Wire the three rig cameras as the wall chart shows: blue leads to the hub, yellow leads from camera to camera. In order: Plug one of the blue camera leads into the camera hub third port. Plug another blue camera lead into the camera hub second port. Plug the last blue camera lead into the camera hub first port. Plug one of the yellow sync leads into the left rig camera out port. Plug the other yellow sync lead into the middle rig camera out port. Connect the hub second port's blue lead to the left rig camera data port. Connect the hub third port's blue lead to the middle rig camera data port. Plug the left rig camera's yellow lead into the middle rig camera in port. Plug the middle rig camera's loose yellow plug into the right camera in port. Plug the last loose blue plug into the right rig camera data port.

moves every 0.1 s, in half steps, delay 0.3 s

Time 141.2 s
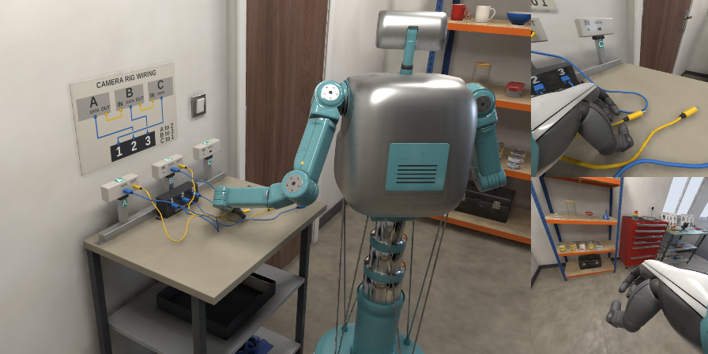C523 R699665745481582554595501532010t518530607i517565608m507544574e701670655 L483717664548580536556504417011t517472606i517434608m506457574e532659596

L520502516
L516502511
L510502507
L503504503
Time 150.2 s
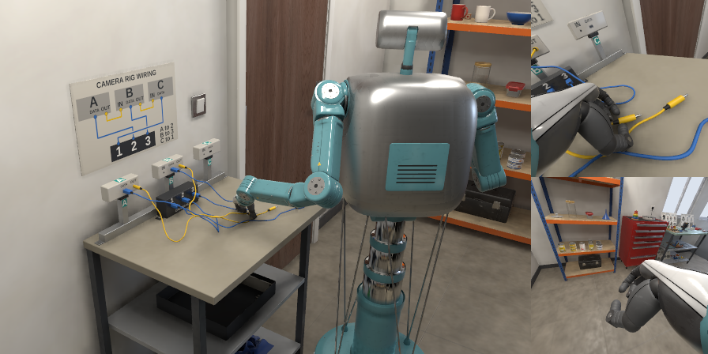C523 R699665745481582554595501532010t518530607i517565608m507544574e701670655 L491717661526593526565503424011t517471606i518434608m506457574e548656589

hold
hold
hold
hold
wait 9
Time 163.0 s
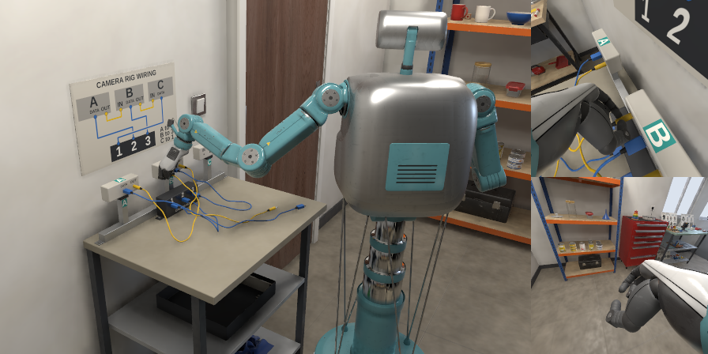C523 R699665745481582554595501532010t518530607i517565608m507544574e701670655 L418681666485586549547463580000t518465607i519445609m506455562e496648624

L502500499t500507501i499492499m500501504
Li499494499m500502507
L504492493t500501500m500502507
L509478484t500498499m500500506
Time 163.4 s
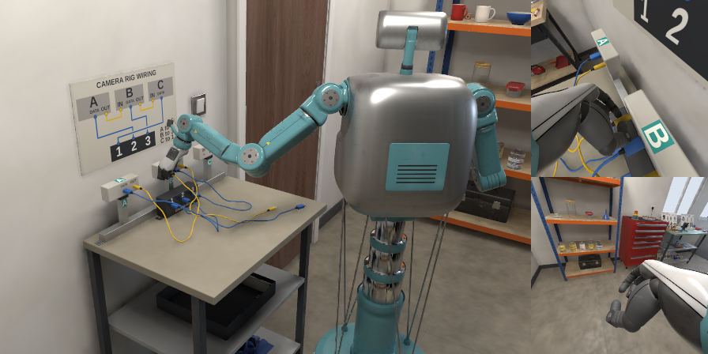C523 R699665745481582554595501532010t518530607i517565608m507544574e701670655 L417681666485586549547463580004t518467607i518442609m507455563e496648624

L520466472500504500500m500500505
L538460461500512500500
L552460455500520500500
L561468453500528500500
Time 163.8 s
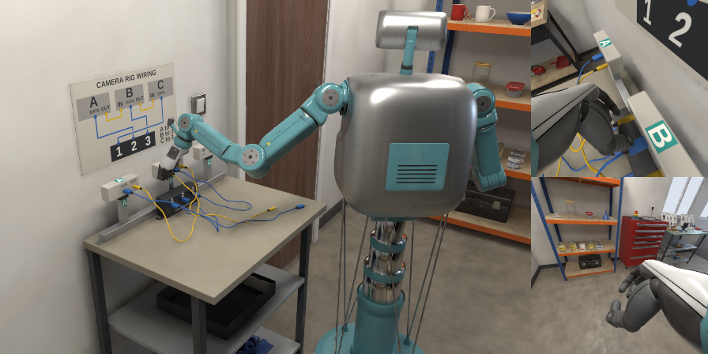C523 R699665745481582554595501532010t518530607i517565608m507544574e701670655 L419679665485586549547463580010t518471607i518436608m507457571e497648622

L565474454500532500500
L564478456501532498500e545508442
L557484462501528498500e539502451
L541488472501522498500
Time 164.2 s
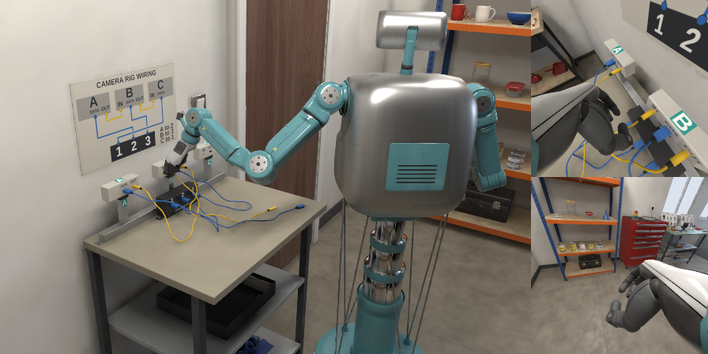C523 R699665745481582554595501532010t518530607i517565608m507544574e701670655 L429671656491586551557463573009t518470606i518436608m507457574e503651613

L525494484500514500500
hold
L502500499
hold
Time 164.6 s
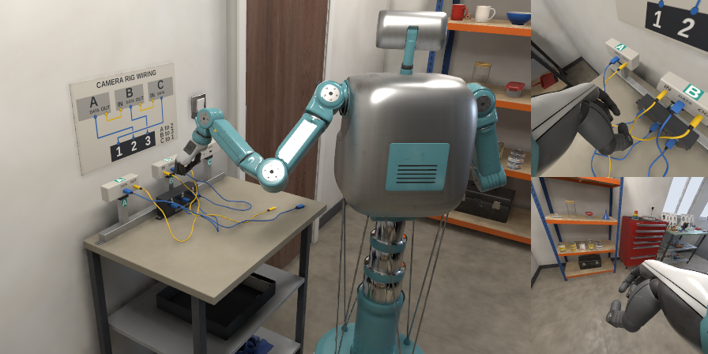C523 R699664745481582554595501532010t518530607i517565608m507544574e701670655 L441667648501586551570463560009t518470606i518436608m507457574e511652603

hold
B500499500
B504494501
B512484503
B521472506
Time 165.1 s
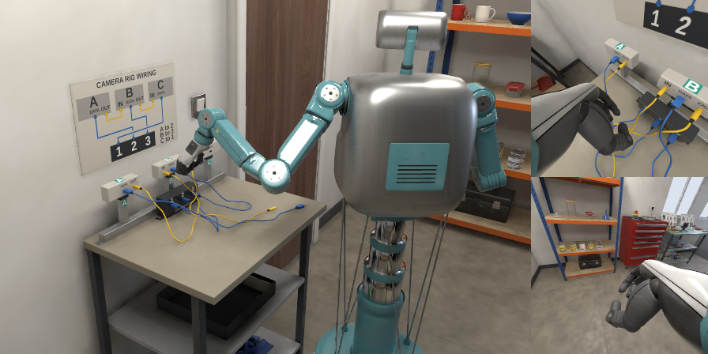C523 R699665745481582554595501532010t518530607i517565608m507544574e701670655 L442667647503586551572463559009t518470606i518436608m507457574e513652602

B527462507
B532455508
B535452509
B535452510
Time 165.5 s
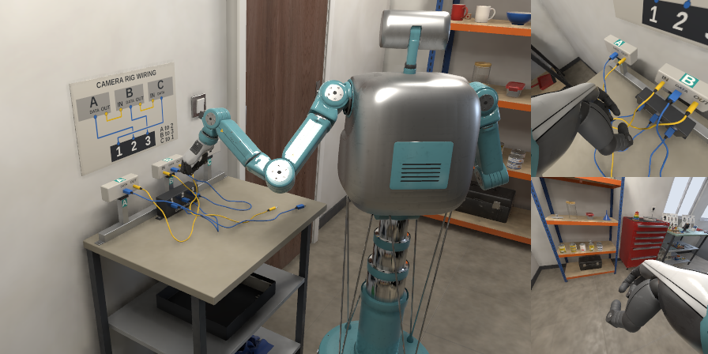C523 R704664750481582554594500533010t518530607i517565608m507544574e707670661 L447668650503586552571462559009t518470606i518436608m507457574e519652606

B532455509
B528461508
B522470506
B515480504
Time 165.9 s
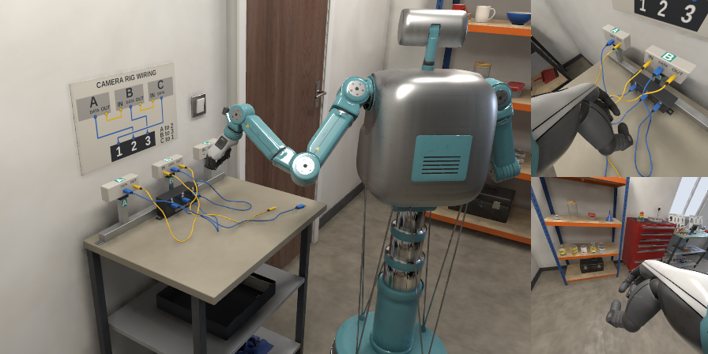C523 R720665769479582553594501535010t518530607i517565608m507544574e726670680 L467667662501586551570463561009t518470606i518436608m507457574e539652619

B506491502
hold
hold
hold
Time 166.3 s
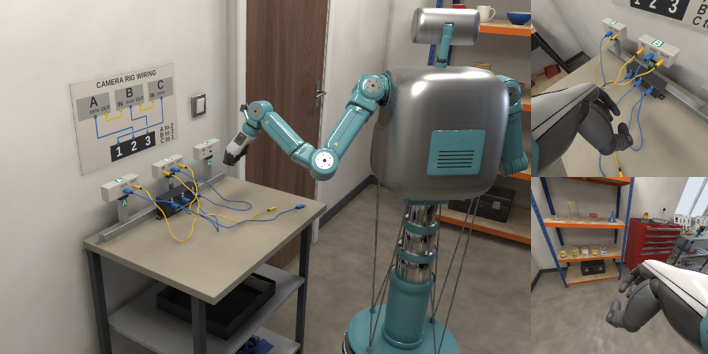C523 R731665782478582552593501537010t518530607i517565608m507544574e738670693 L480667671500586551569463563009t518470606i518436608m507457574e552652629

hold
hold
hold
hold
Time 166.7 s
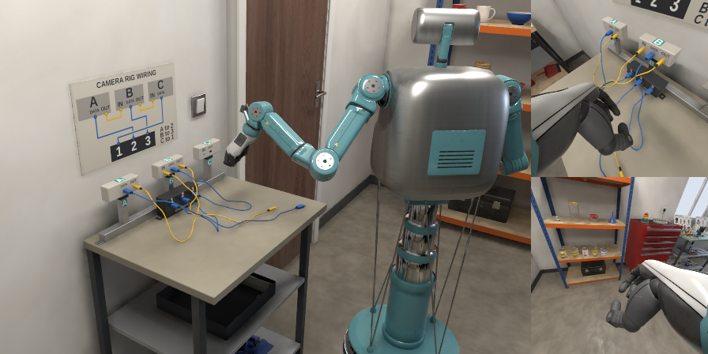C523 R731664782478582553593500537010t518530607i517565608m507544574e738670693 L480667670500586551568463563009t518470606i518436608m507457574e553652629

hold
L501508502501508502500t500501500i500499500
L503516503503516505500
L505526504504526507500
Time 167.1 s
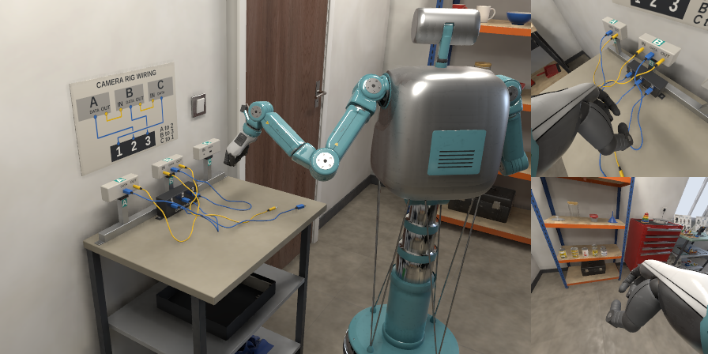C523 R731664782478582553593501537010t518530607i517565608m507544574e738670693 L480667670500586551569463563009t518470606i518436608m507457574e553652629

L505532504506532510500t500501500
L507538506507536510500
L507538506507538510500
L507538504507536510500
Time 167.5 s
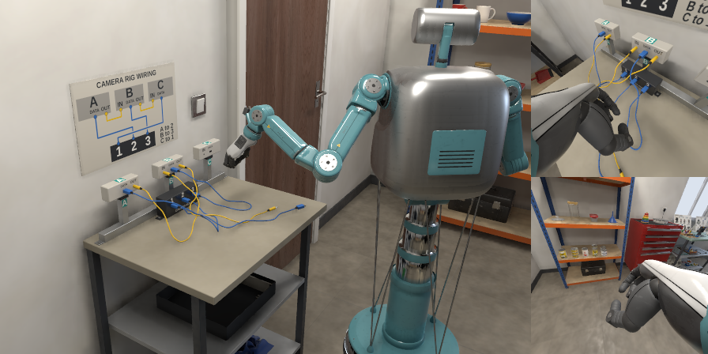C523 R731665782478582553593501537010t518530607i517565608m507544574e738670693 L480670671503585553576464554010t518471606i518435608m507457574e556653628

L507536504507536510500
L509536505507536510500
L510536503507536512500
L512536501509536513500
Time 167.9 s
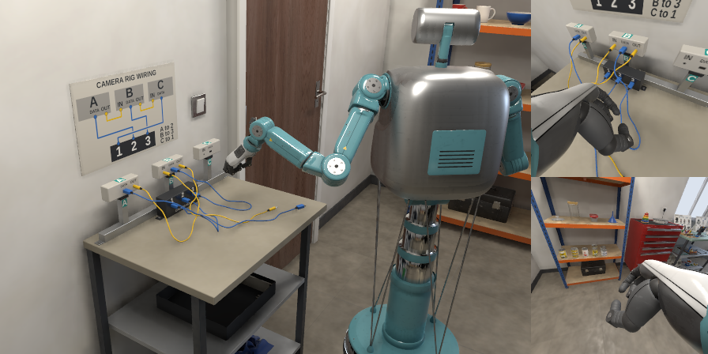C523 R731665782478582553593501537010t518530607i517565608m507544574e738670693 L482678672511583555590468530011t518472606i518435608m507457574e562656626

L513534499509538511500
L515534500507538510500
L515534498507536512500
L518534497507536512500
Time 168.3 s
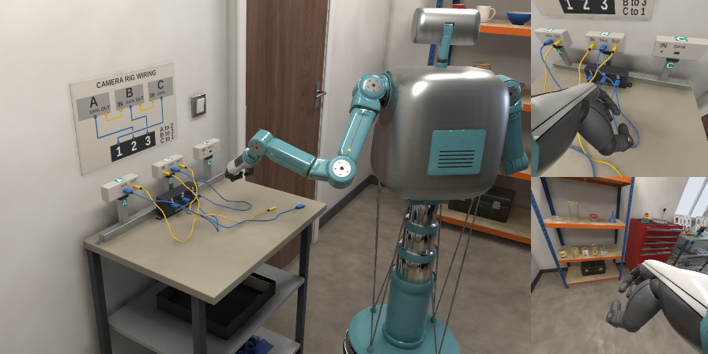C523 R731665782478582553593501537010t518530607i517565608m507544574e738670693 L485685673519581555597475504011t518472606i518435608m507457574e567657625

L518532495507536510500
L518530495506538510500
L521530493506538510500
L523528492507538510500
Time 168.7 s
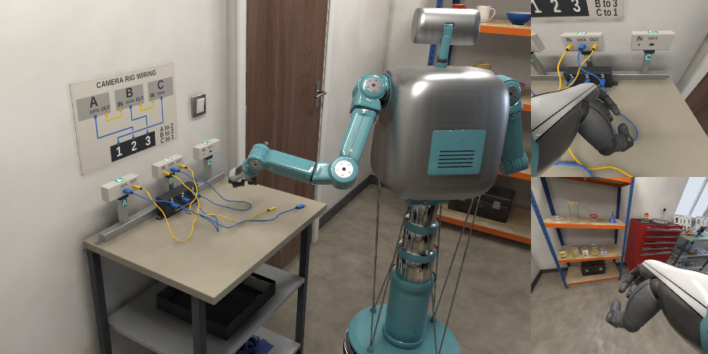C523 R731665782478582553593501537010t518530607i517565608m507544574e738670693 L488693673527580554596483477011t518472606i518435608m507457574e568657624

L523526492507536510500
L524524490507536512500
L527524487505536512500
L530526483506534510500
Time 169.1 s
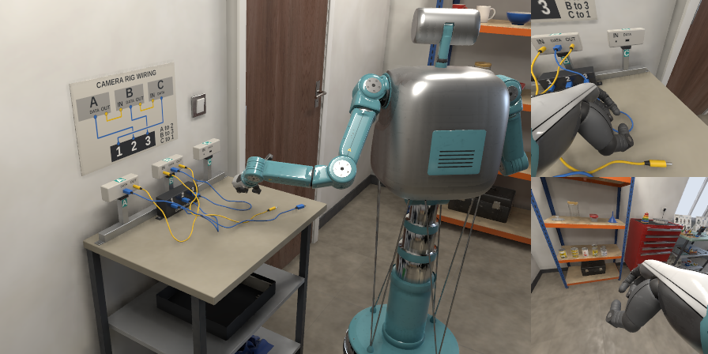C523 R731665782478582553593501537010t518530607i517565608m507544574e738670693 L493699671535580549587492451011t518472606i518435608m507457574e566657625

L535528481506530508500
L535528481503518505500
L532524482
L522516490
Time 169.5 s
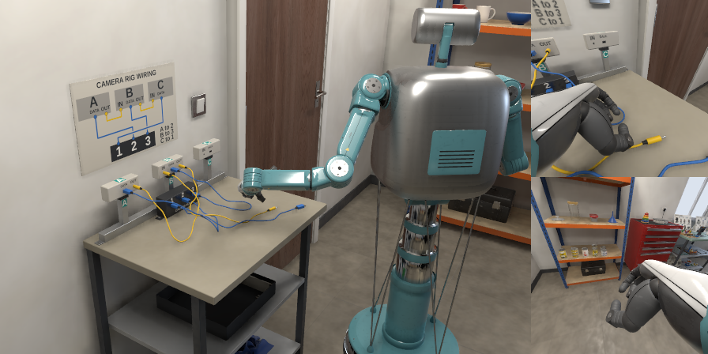C523 R731665782478582553593501537010t518530607i517565608m507544574e738670693 L499704668541581543572501430011t518472606i518435608m507457574e565657626

hold
L500500500
hold
hold
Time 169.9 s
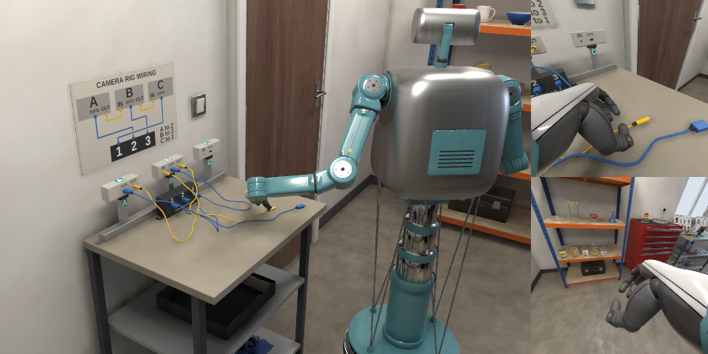C523 R731665782478582553593501537010t518530607i517565608m507544574e738670693 L505709665542581541566504425011t518472606i518435608m507457574e568658625

hold
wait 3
L507504510
L517508521
L528514533
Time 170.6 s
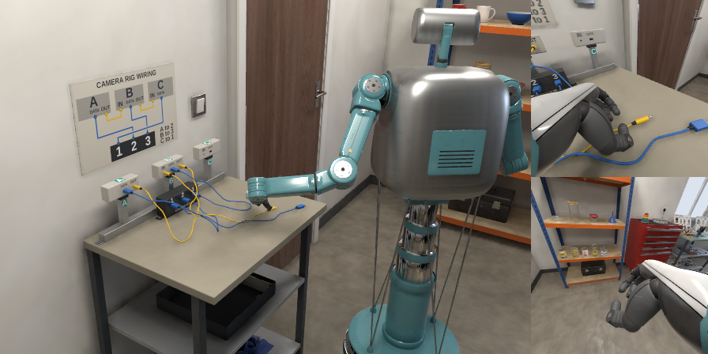C523 R731665782478582553593501537010t518530607i517565608m507544574e738670693 L505709665542581541566503425011t518472606i518435608m507457574e568658625

L533520538
L527534530
L515546519
L506538508
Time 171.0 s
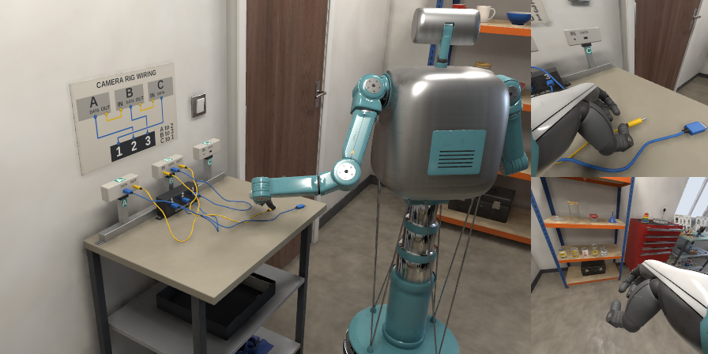C523 R731665782478582553593501537010t518530607i517565608m507544574e738670693 L509711670542581541566503425011t518472606i518435608m507457574e571660626

L501520504
L500506500
hold
Lm499499501
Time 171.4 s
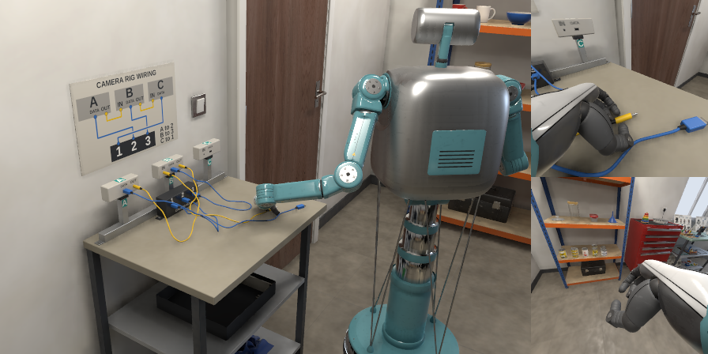C523 R731665782478582553593501537010t518530607i517565608m507544574e738670693 L512718673542581541566503425011t518472606i518435608m507457574e574663629

Lt498500501
hold
hold
hold
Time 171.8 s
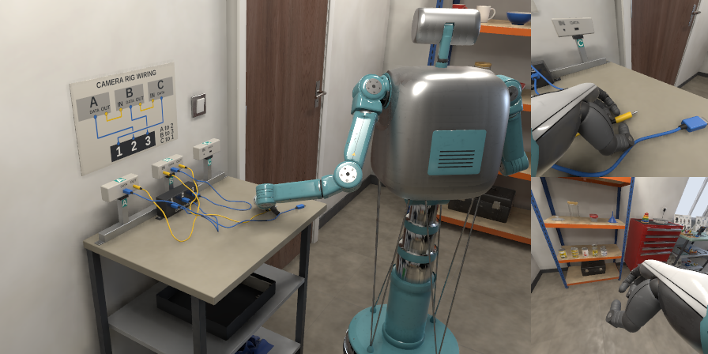C523 R731665782478582553593501537010t518530607i517565608m507544574e738670693 L512718673542581541566503425011t519472606i518435608m506457574e573663629

Lt498500501
Lt499495501i501505500
Lt499495500
Li500505500
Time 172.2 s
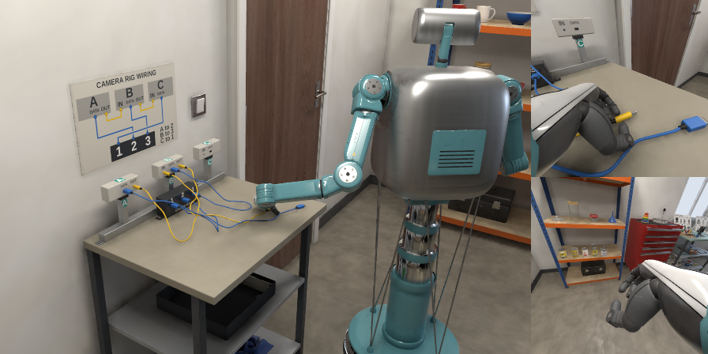C523 R731665782478582553593501537010t518530607i517565608m507544574e738670693 L512718673542581541566503425011t518472606i518434608m506456574e573663629

Li500505500
Li500505500
Lt499498501i501505500
Lt499497501i500499500
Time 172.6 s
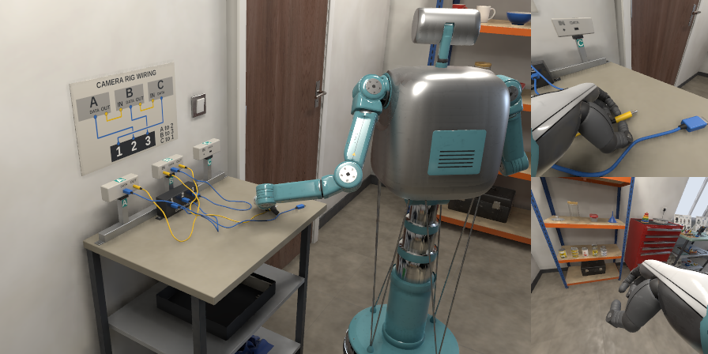C523 R731665782478582553593501537010t518530607i517565608m507544574e738670693 L512718673542581541566503425004t519467606i518439608m506456574e573663629

Lt499501500i500501499
Lt500497498i501506497m500500498
Lt500492495i502511494m501500497
Lt500487493i502513492m501500497
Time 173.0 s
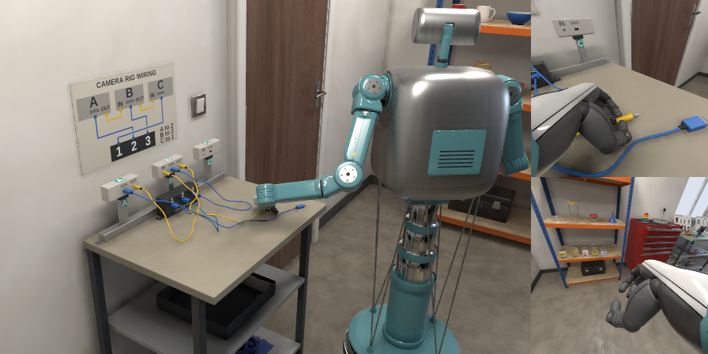C523 R731665782478582553593501537010t518530607i517565608m507544574e738670693 L512718673542581541566503425001t519465606i519442608m506456575e573663629

Li502512493m500500497
Lt500487494i501513493m500500497
Li501513492m500500497
Lm500500497
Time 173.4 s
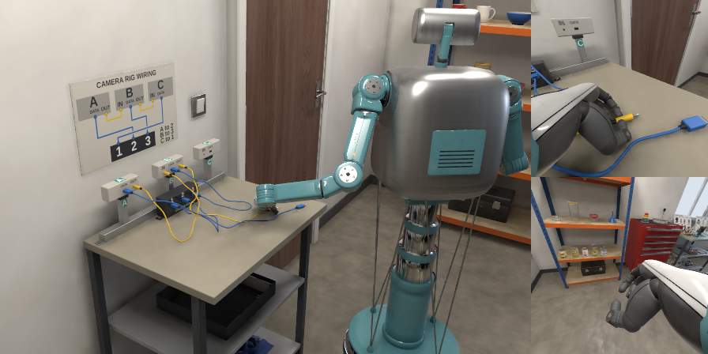C523 R731665782478582553593501537010t518530607i517565608m507544574e738670693 L512719673542581541566503425000t519465605i520444607m507456571e573663630

Lm500500497
hold
L498502501t501487493m500500497
L485488508
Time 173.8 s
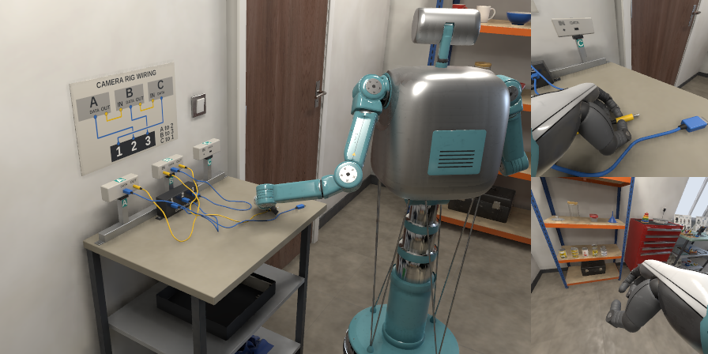C523 R731665782478582553593501537010t518530607i517565608m507544574e738670693 L512718673542581541566503425000t519465606i519445608m506456567e573663629

L472472517501498498500
L460460522501490496500t501488494i502511493m500499498
L457458525499480496500t500493496i501508496
L457464525498470493500t500495497i501506497
